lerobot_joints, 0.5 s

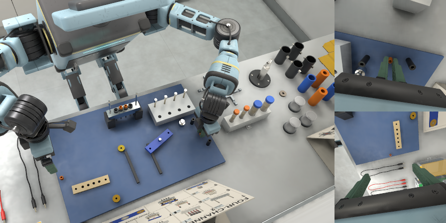R joints 154 52 -95 92 110 -107 -42, 513 -320 243, 0 1 -100, 99 -10 0, 110. L joints 133 36 -103 86 -82 83 -47, 592 219 31, 0 0 -100, 100 -9 0, 11. Torso joints 300. Base. Camera 943 -278 1066, -41 34 -85, 50 86 11
{"right_j1.pos": 154.3, "right_j2.pos": 51.9, "right_j3.pos": -95.4, "right_j4.pos": 92.0, "right_j5.pos": 110.2, "right_j6.pos": -107.4, "right_j7.pos": -41.8, "right_grip.pos": 100, "left_j1.pos": 132.7, "left_j2.pos": 36.3, "left_j3.pos": -102.7, "left_j4.pos": 85.5, "left_j5.pos": -82.5, "left_j6.pos": 83.0, "left_j7.pos": -47.3, "left_grip.pos": 10, "t1.pos": 300.2, "forward.pos": 0.0, "left.pos": 0.0, "turn_left.pos": 0.0}

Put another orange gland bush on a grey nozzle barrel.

{"right_j1.pos": 154.3, "right_j2.pos": 51.9, "right_j3.pos": -95.4, "right_j4.pos": 92.0, "right_j5.pos": 110.2, "right_j6.pos": -107.4, "right_j7.pos": -41.8, "right_grip.pos": 100, "left_j1.pos": 138.0, "left_j2.pos": 30.7, "left_j3.pos": -100.8, "left_j4.pos": 88.6, "left_j5.pos": -78.0, "left_j6.pos": 86.7, "left_j7.pos": -38.8, "left_grip.pos": 8, "t1.pos": 300.6, "forward.pos": -0.1, "left.pos": 0.2, "turn_left.pos": 0.0}
